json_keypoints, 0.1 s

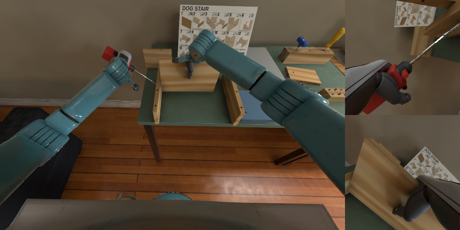R 662 -68 935, 3 1 -100, 100 1 3, 11, tips 15 23 124, 21 49 125, 5 49 125. L 679 252 956, 44 55 -70, -90 28 -35, 0, tips 10 -24 125, 20 -39 107, 6 -32 88. Base. Camera 134 1 1366, 56 1 -83, 2 -100 0
{"right": {"points": [657.7, -69.3, 1055.4, 646.1, -68.2, 935.0, 677.3, -68.0, 936.0], "thumb": [15.3, 22.9, 123.6], "index": [20.7, 48.8, 124.8], "middle": [4.6, 49.4, 124.9]}, "left": {"points": [625.1, 185.7, 1040.4, 669.6, 254.9, 952.4, 687.5, 249.4, 959.4], "thumb": [10.1, -23.8, 124.8], "index": [19.9, -38.8, 106.7], "middle": [5.5, -31.7, 88.4]}, "base": [0.0, 0.0, 0.000]}

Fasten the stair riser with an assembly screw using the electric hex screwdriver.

{"right": {"points": [657.2, -69.4, 1057.1, 651.1, -68.2, 936.8, 671.1, -68.0, 937.5], "thumb": [17.1, 66.0, 103.7], "index": [17.7, 19.8, 106.7], "middle": [5.3, 32.3, 113.0]}, "left": {"points": [631.4, 196.0, 1033.5, 664.5, 259.3, 936.6, 683.4, 255.5, 942.7], "thumb": [11.0, -45.9, 121.5], "index": [19.8, -33.2, 102.7], "middle": [6.2, -24.4, 72.0]}, "base": [0.0, -0.2, 0.000]}
